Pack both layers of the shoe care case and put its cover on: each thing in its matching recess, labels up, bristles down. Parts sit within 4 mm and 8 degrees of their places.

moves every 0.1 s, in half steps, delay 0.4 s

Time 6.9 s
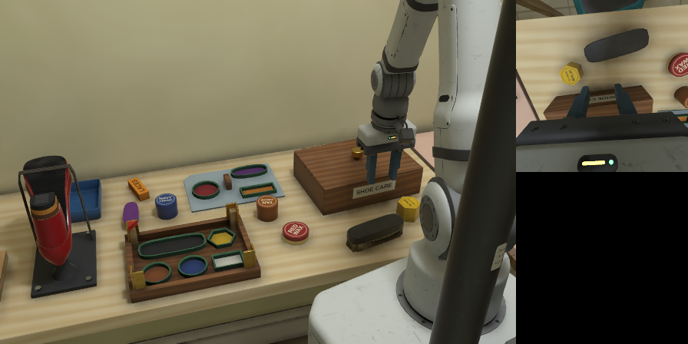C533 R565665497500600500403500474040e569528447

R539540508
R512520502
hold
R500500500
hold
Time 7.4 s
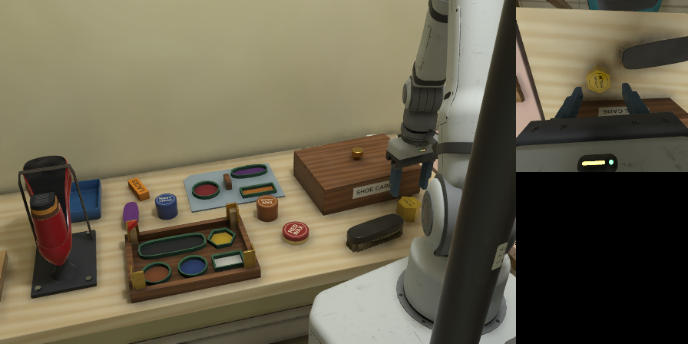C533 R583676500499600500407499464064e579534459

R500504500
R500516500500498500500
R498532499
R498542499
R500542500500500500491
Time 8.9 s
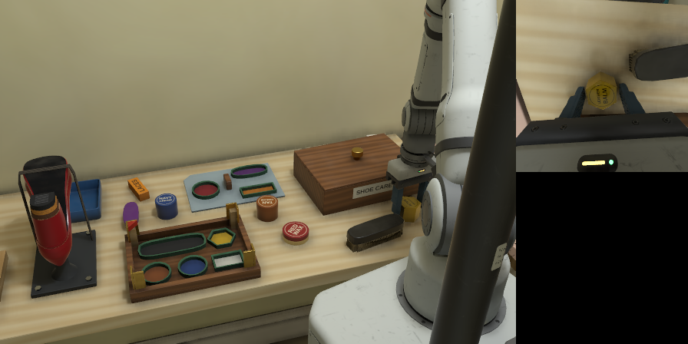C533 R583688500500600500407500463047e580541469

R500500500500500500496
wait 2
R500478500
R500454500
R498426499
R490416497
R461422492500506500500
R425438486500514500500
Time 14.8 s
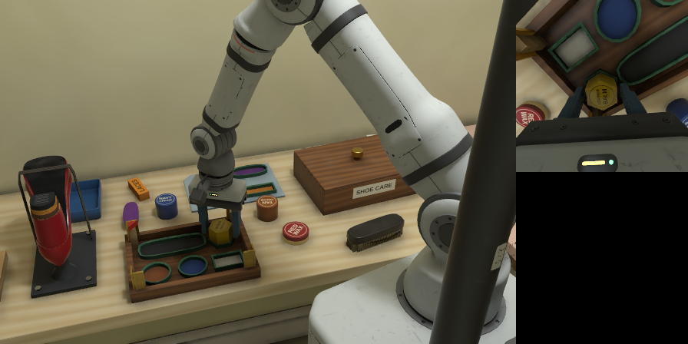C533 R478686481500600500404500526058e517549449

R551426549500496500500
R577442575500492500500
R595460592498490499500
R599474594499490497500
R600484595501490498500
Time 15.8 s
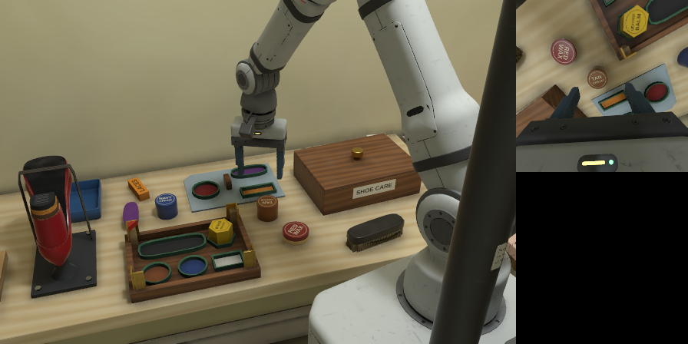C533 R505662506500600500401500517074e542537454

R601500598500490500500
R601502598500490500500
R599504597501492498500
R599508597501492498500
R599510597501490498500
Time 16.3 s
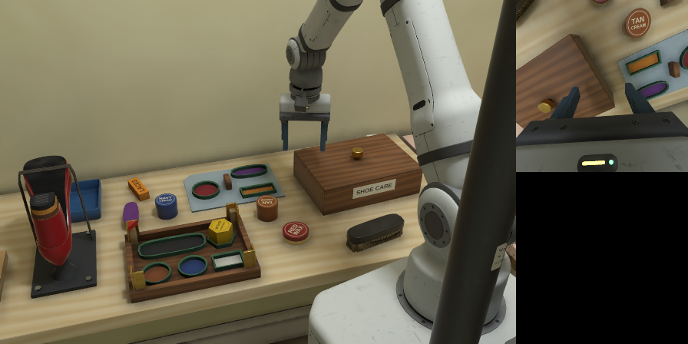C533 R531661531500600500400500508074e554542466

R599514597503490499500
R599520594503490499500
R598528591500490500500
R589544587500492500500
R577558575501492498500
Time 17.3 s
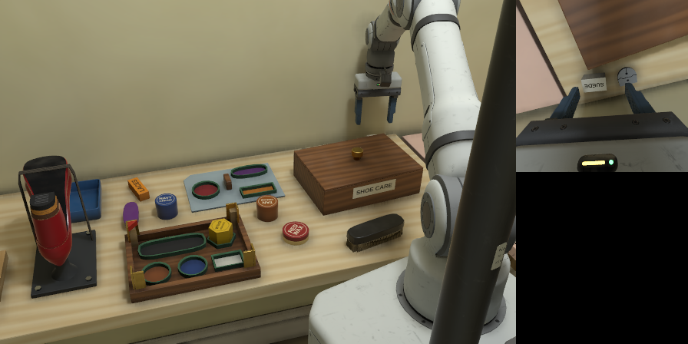C533 R579673576500600499400500492074e576573495

hold
R498500499
hold
R498508499
R498522499
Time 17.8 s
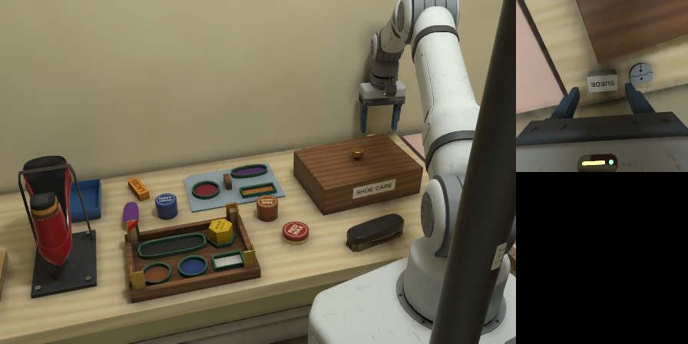C533 R580678578500600500400500492074e577575496

R499534497
R499538497500498500500
R500532500500498500491
R500524500
R500512500
hold
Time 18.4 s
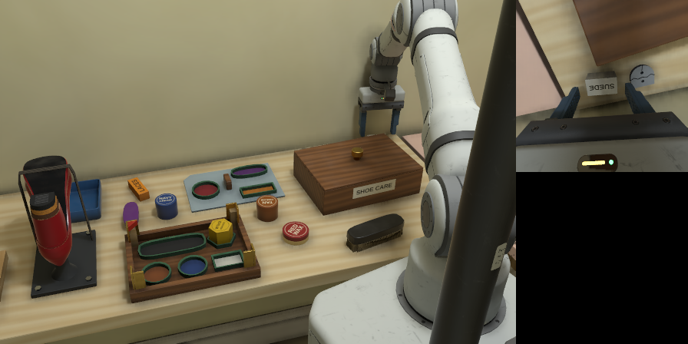C533 R580683577500600500400500492074e576578497

R500500500
R500500500500500500486
hold
hold
hold
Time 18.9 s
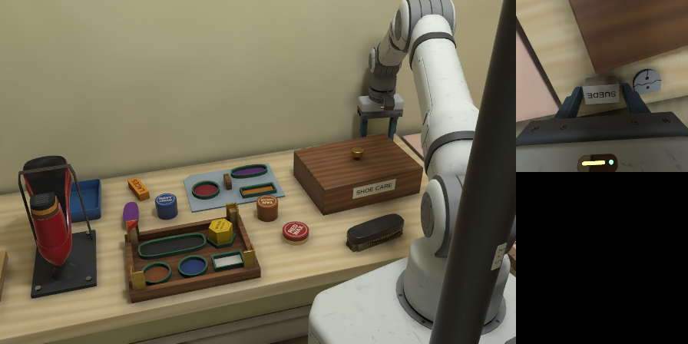C533 R580687577500600500400500491065e576580498

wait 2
R500476500
R500450500
R497418496
R492402489
R471402466
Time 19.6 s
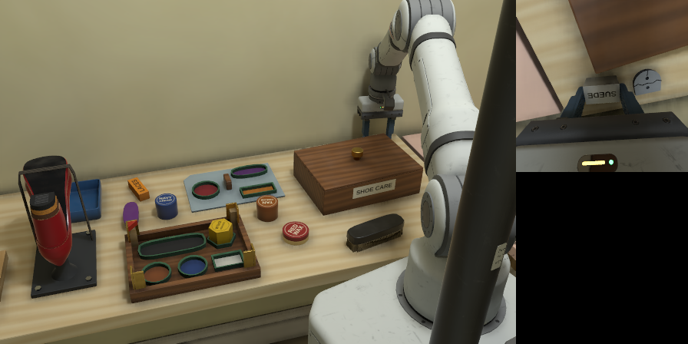C533 R580686577500600500400500491053e576580498

R449418439500498500500
R430440417500496500500
R421458408500496500500
R418472401498496499500
R417478399498496499500
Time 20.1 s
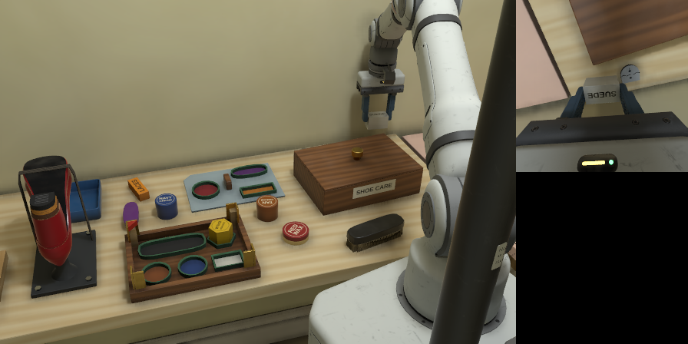C533 R575665571500600500400500491053e574563488

R417484399
R417488399499496502500
R414492399499496502500
R414494399499496502500
R414496399500496500500
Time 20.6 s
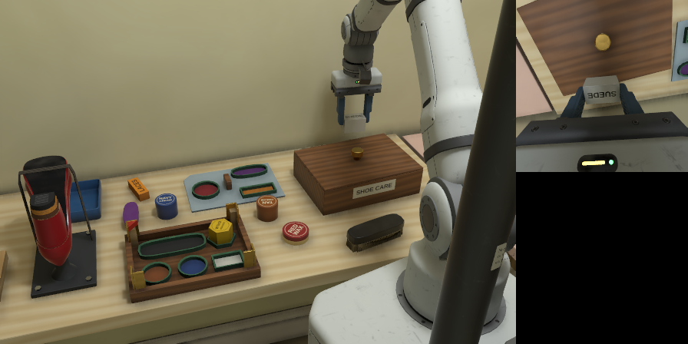C533 R554657547501600501401501487053e564544471

R416498400498496499500
R416498400497496501500
R416500400499496502500
R415500398499496502500
R415502398500496500500
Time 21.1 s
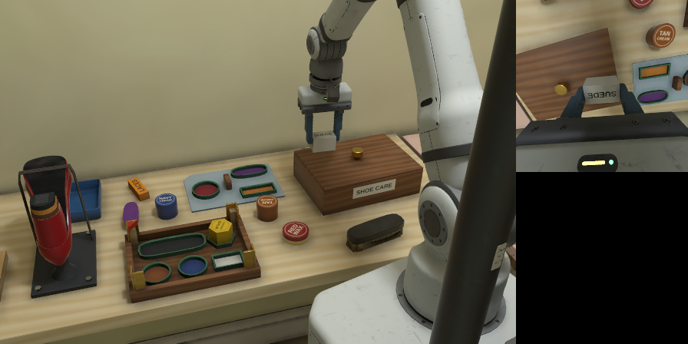C533 R532656521501600501401501484053e555534456

R414504399500496500500
R415506402499496502500
R414508399499496502500
R416510400499494502500
R416516400
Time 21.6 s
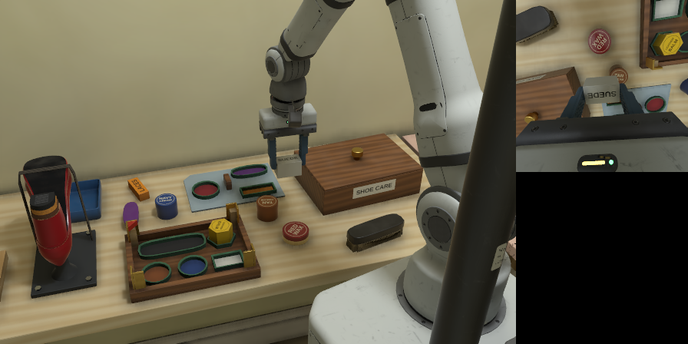C533 R510656495501600501402501480053e547530443

R418522406497496501500
R429532421
R446544440499498502500
R472568468
R490584490
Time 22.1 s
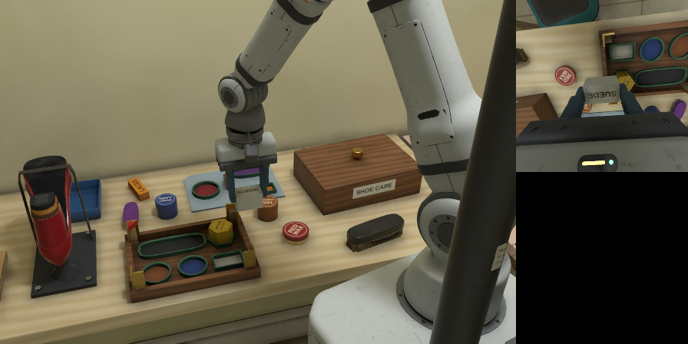C533 R489660470500600501403500477053e536530433

R497576501
R499552502500500500500
R500524500
hold
hold
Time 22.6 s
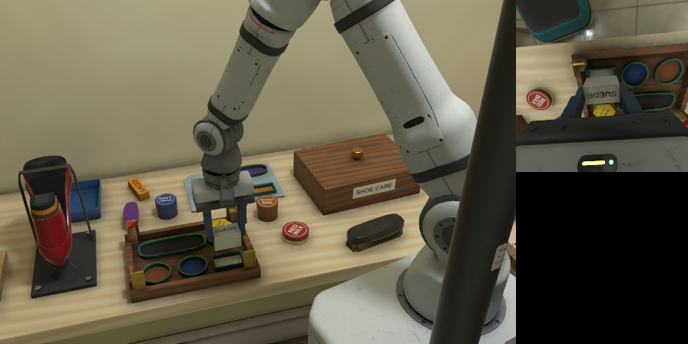C533 R482677462500600500403500476053e523538436

hold
hold
R500506500
R502512501
R502518501
R502518501
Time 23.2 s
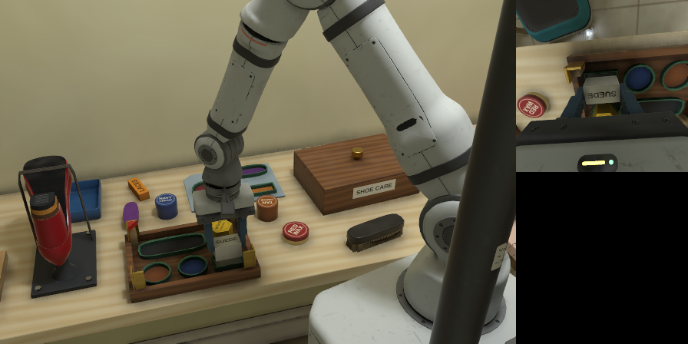C533 R482680462500600500403500476053e521540438

R500518500
R500518500
hold
hold
hold
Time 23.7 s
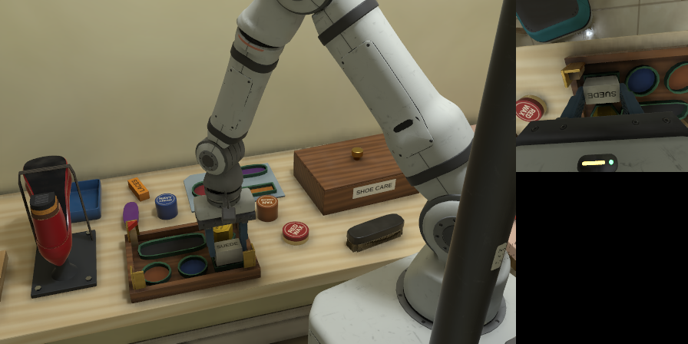C533 R482684463500600500403500476053e518542439

R500500500
R500500500500500500515
hold
hold
hold
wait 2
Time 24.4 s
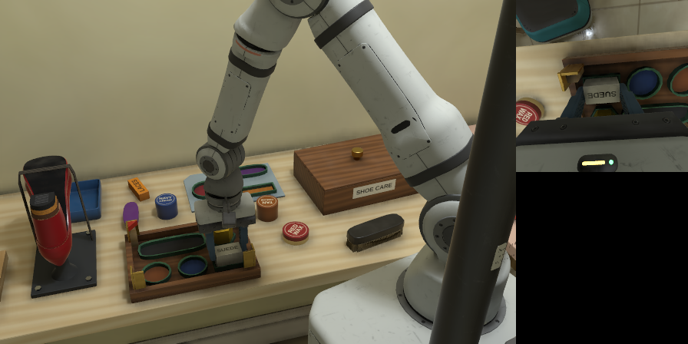C533 R482685462500600500403500476053e517543440

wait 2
R500478500
R500454500
R500434500
R504432505
R515444531
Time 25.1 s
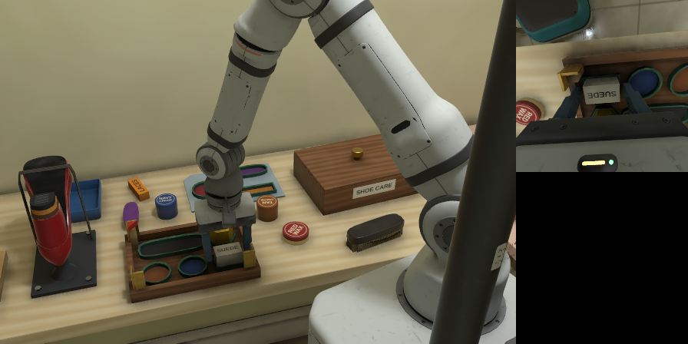C533 R482685462500600500403500476068e518543439

R531464563
R544484593
R552496607
R556504614
R556510614
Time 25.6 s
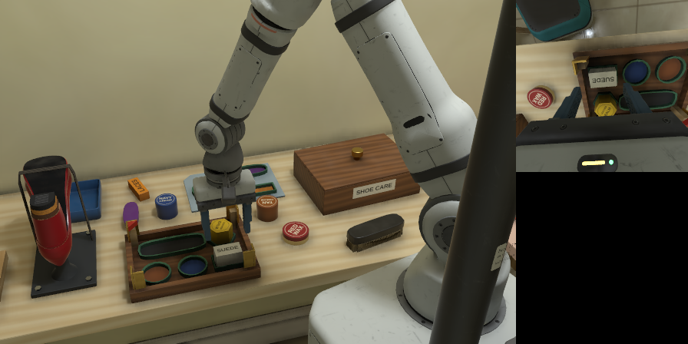C533 R484670466500600500403500476068e529535437

R553518605
R546526590
R530530558
R512530527
R502520505
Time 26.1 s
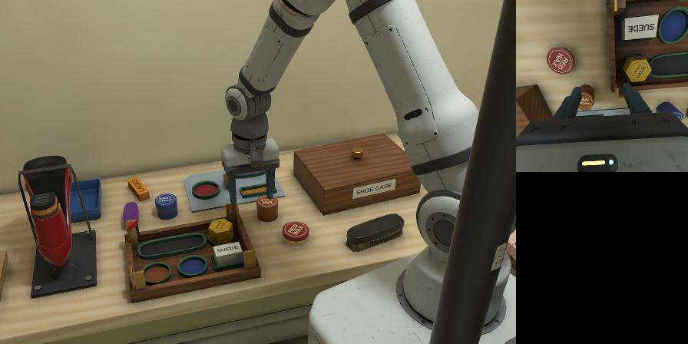C533 R498671494500600500403500476068e535539452

R500508500
hold
hold
R501516498
R502534497
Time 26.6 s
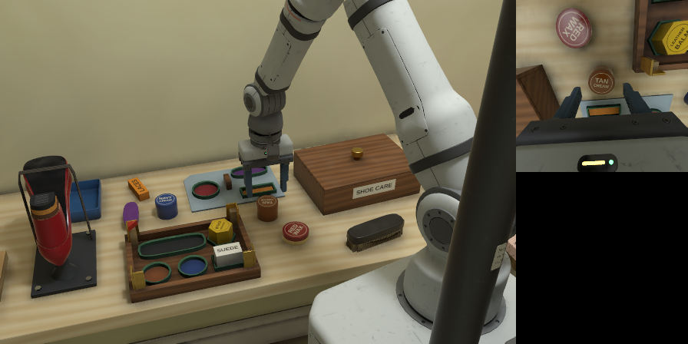C533 R503677504500600500403500476068e535543459

R502546497
R500544500500500500493
R500534500
R500522500
hold
R500502500
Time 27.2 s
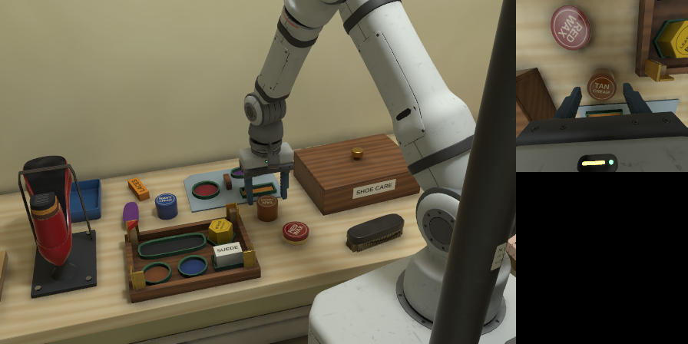C533 R503684503500600500403500476068e532548462

hold
R500500500500500500485
hold
hold
hold
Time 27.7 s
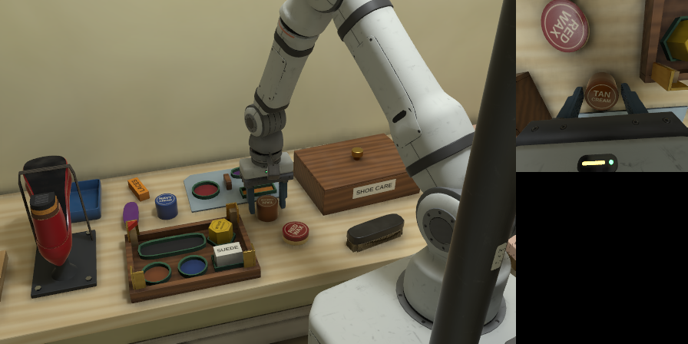C533 R503687504500600500403500476061e531549464

hold
R500500500500500500497
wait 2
R500476500
R500448500
R497418496
R491408488
R463416468
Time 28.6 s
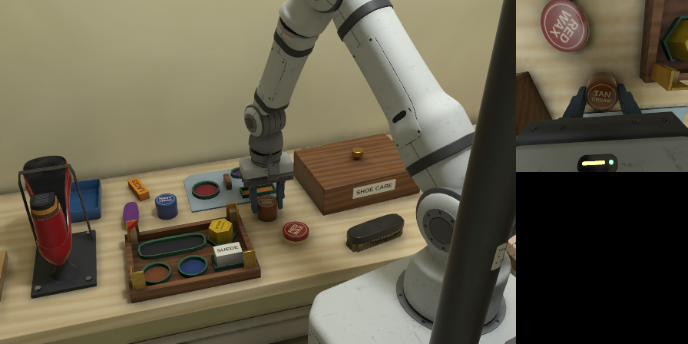C533 R503687504500600500403500476049e531549463

R434434442
R410456422
R402472413
R399484409
R398490408
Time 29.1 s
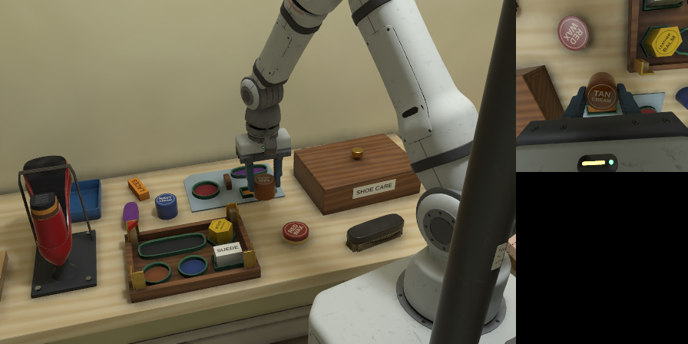C533 R498668499500600500403500476049e535538450

R398494408
R398498408
R397502410
R400506412
R416514425
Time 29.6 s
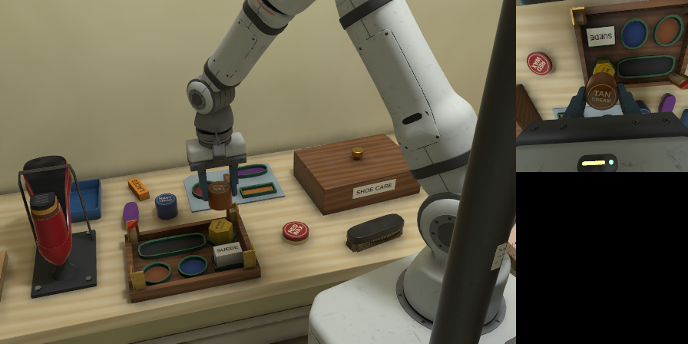C533 R476662480500600500403501476049e527537440

R435526443
R464552471
R488576489
R500574500
R502554501
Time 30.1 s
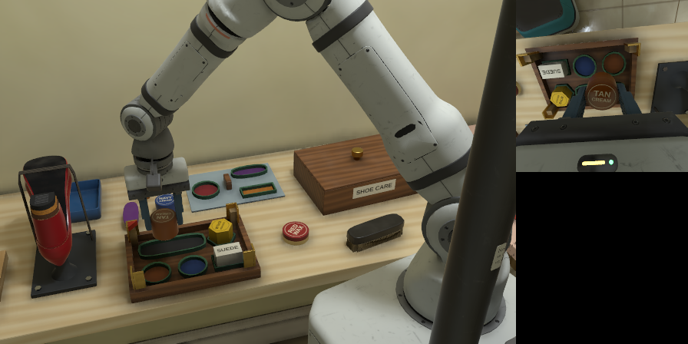C533 R449664456501600500403501476049e512544429

R500528500
hold
hold
hold
hold
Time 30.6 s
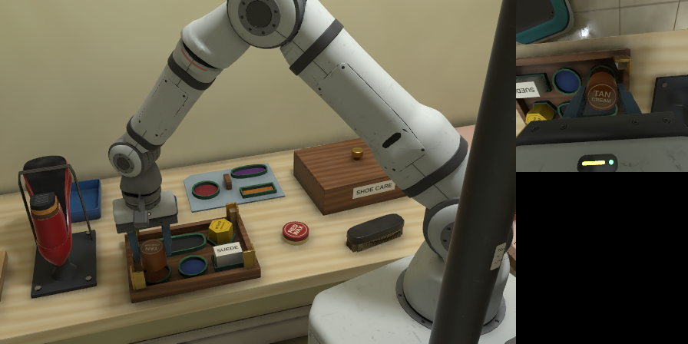C533 R447679454500600500403500476049e504551431

R500506500
R500512500
R500518500
R500518500
R500518500
R500516500
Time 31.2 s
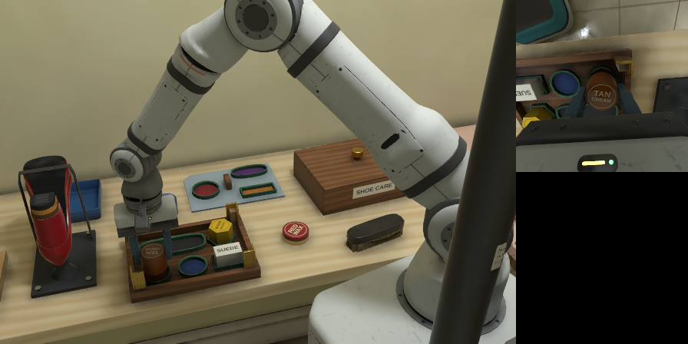C533 R446681454500600500403500476049e503552432

R501512498
R501504498
hold
hold
R500500500500500500515
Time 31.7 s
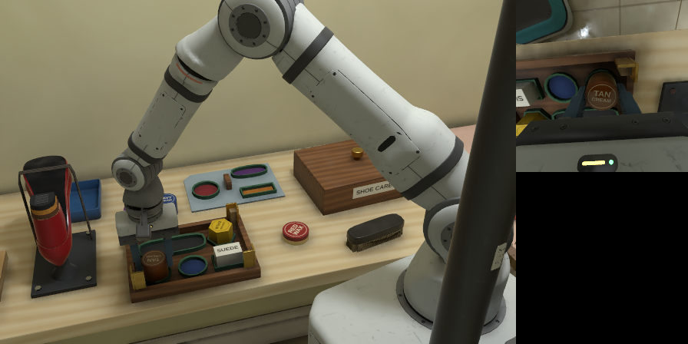C533 R446685454500600500403500476049e502554432

hold
hold
hold
hold
hold
R500474500
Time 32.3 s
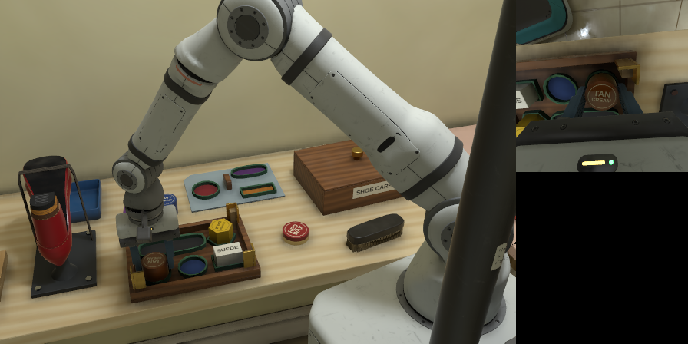C533 R446686454500600500403500476060e501555432

R500448500
R501428503500498500500
R499430513500496500506
R497448551500486500500
R495468591500474500500
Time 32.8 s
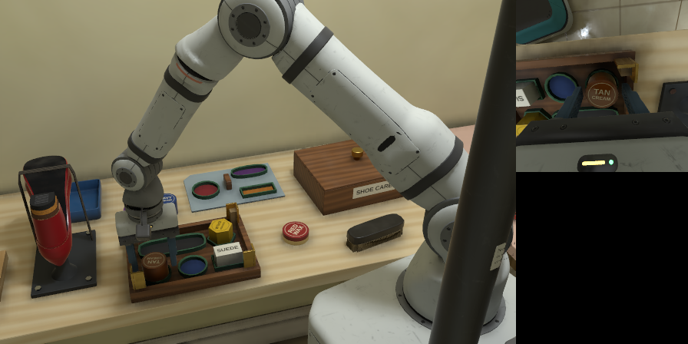C533 R446681454500600500403500476064e503552431

R496488622500466500500
R494498634500464500500
R495506639500462500500
R494510638500462500500
R494516630500464500500
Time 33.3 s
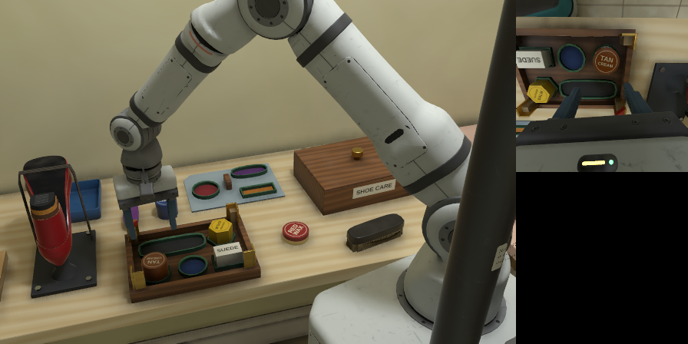C533 R446669470500600500408500461070e509550438

R497524613501468498500
R497530574503478499500
R498532536502490501500
R500520509
R499508502
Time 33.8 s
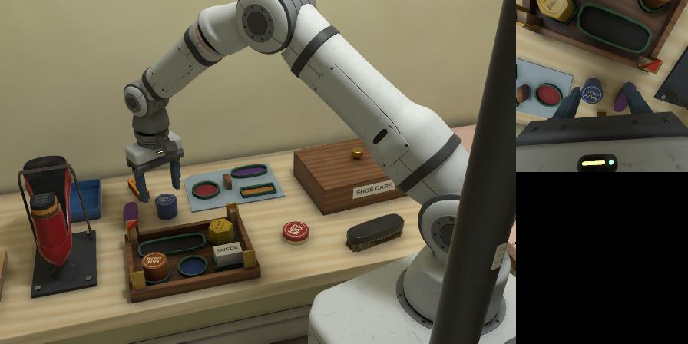C533 R445672503500600499425500434070e507564456

hold
hold
hold
hold
R501516498
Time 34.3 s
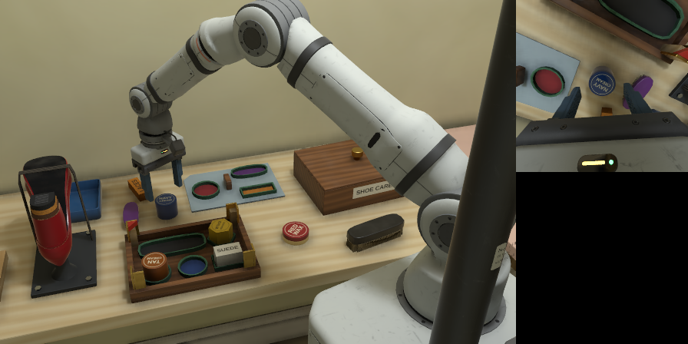C533 R444677508500600500428500431070e505568459

R503534499500498500500
R503546499
R500544500500500500491
R500532500
R500520500
R500508500
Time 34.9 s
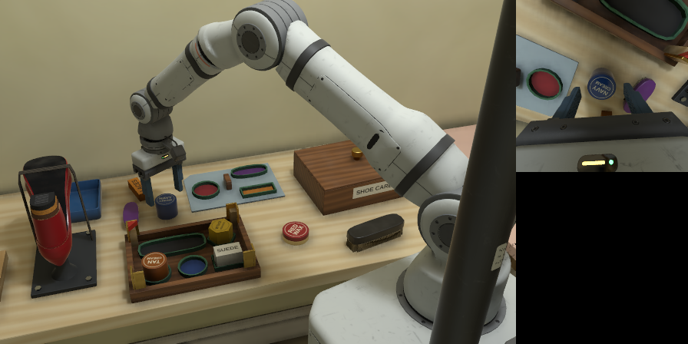C533 R445683508500600500429500430070e504571460

hold
hold
R500500500500500500485
hold
hold
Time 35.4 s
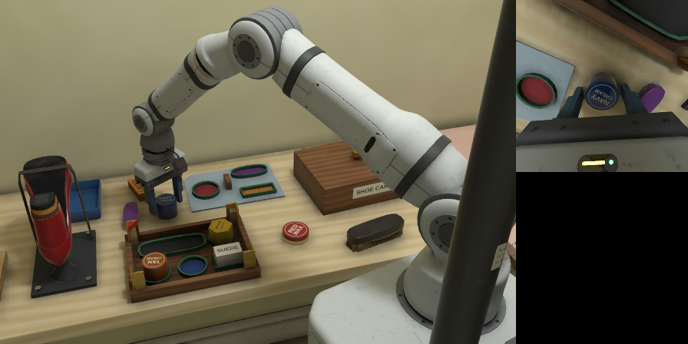C533 R445687508500600500428500430061e503574461

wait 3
R501478498
R501456498
R500436500
R503432495500498500500
R513444468500490500500
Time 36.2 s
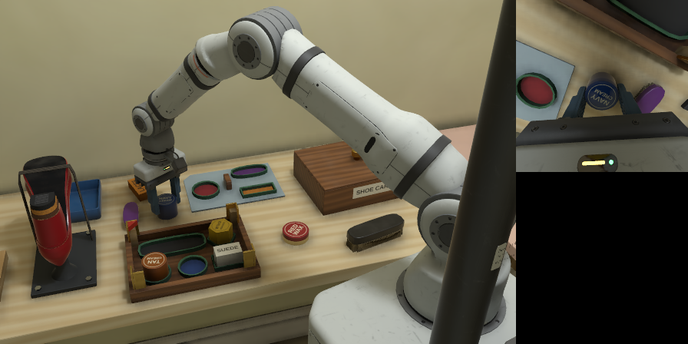C533 R445687508500600500428500430049e503573460

R526460437500480500500
R537478406500472500500
R543488394500468500500
R547498384498466499500
R549500383498464499500
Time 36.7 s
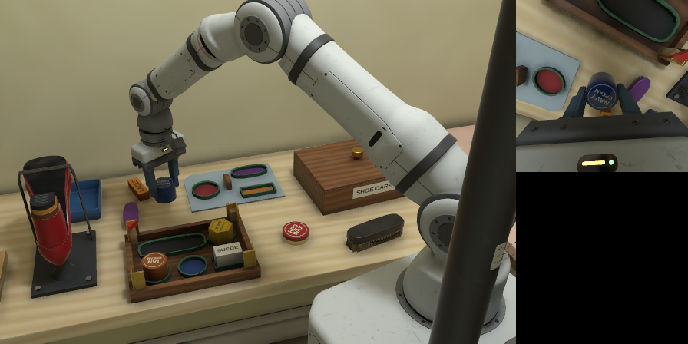C533 R446674504500600500431500427049e508561455

R548506385498464499500
R546510388500466500500
R538520407500472500500
R528526433498480499500
R515532465498490499500
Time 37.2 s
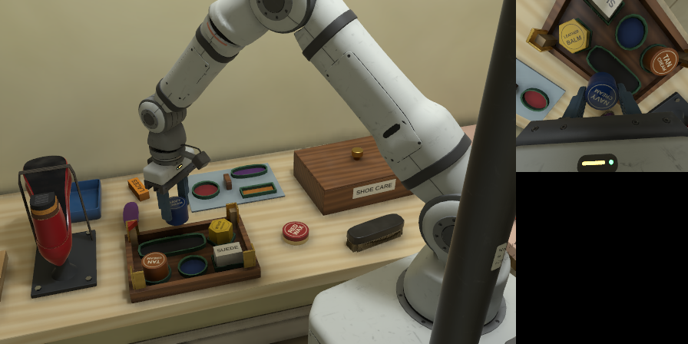C533 R457672476500600500456500410049e514546440

R505532487
R501520498
hold
hold
hold
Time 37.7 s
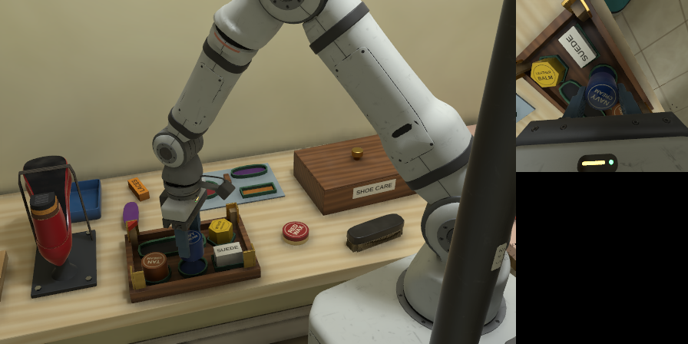C533 R464678458500600500473500404049e513544434

R498506499
R498514499
R500518500
R500518500
R500518500
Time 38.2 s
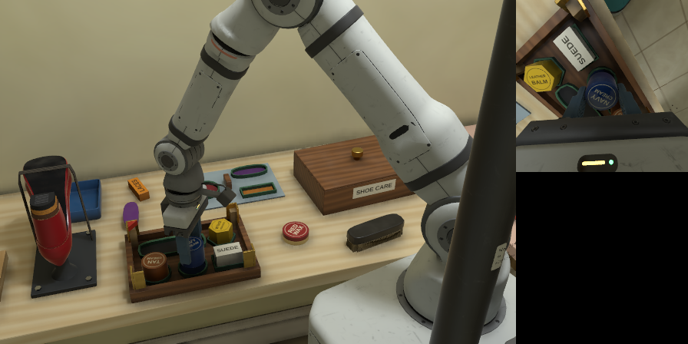C533 R464680458500600500472500404049e512545435

R500518500
R500510500
hold
R500500500
hold
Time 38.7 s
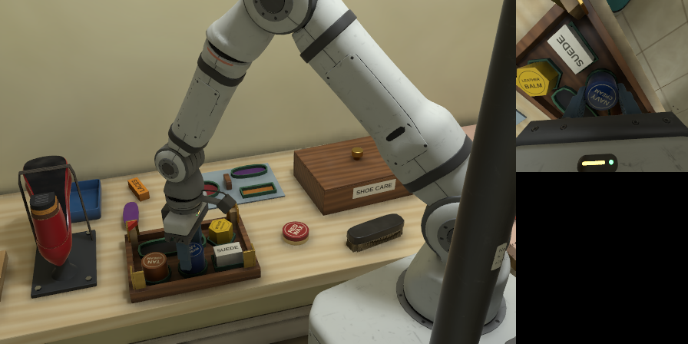C533 R464685458500600500472500404049e509548436

R500500500500500500515
hold
hold
hold
hold
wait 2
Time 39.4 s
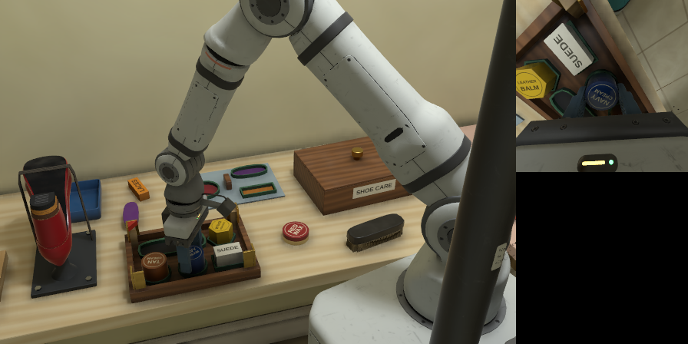C533 R464686458500600500472500404056e509548436

hold
R500476500
R502450501
R508436502500498500500
R525440505500494500500
R561454514500486500500
R601468524500478500500
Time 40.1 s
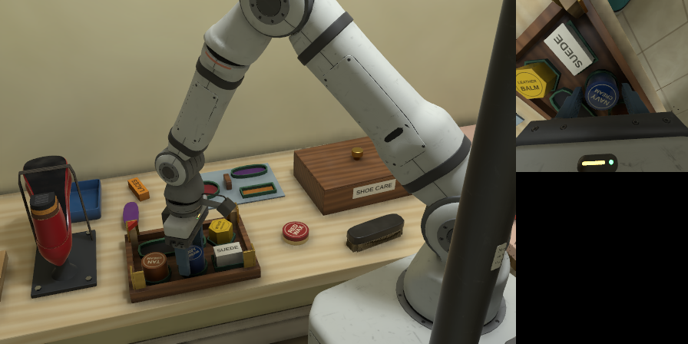C533 R464683458500600500472500404064e512546435

R628482530500474500500
R634488531501472498500
R636494531501472498500
R636496531501470498500
R635498532500470500500
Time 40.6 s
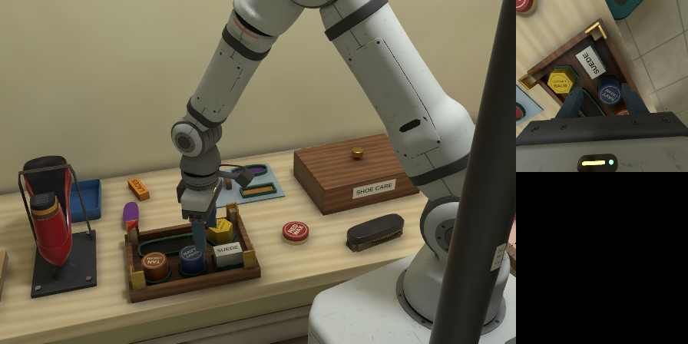C533 R479671462499600500484500401064e527535434

R635500532500470500500
R638502532501472498500
R637504533501472498500
R635506532501470498500
R635510532499470497500
